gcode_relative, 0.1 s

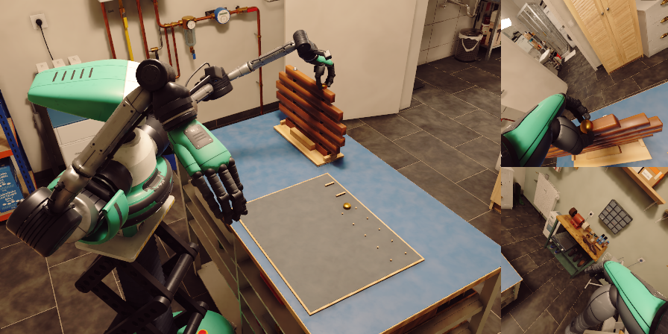R 430 -321 594, 0 0 -100, 88 -48 0, 96, tips 15 -12 123, 21 106 124, 4 106 125, -13 107 122, -28 104 102. L 444 702 316, 1 1 -100, -52 -85 -1, 23, tips 16 -29 124, 24 -67 125, 6 -68 124, -9 -40 61, -21 -40 55. Base. Camera 692 -888 1096, -27 77 -58, 95 30 -5

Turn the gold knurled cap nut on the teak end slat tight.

T2 G91 G1 X0.4 Y0.4 Z0.7 A-0.2 B-0.3 C11.3 S20.2
T2 M100 (thumb) 0.0 -1.0 0.0
T2 M100 (middle) 0.0 1.9 0.0
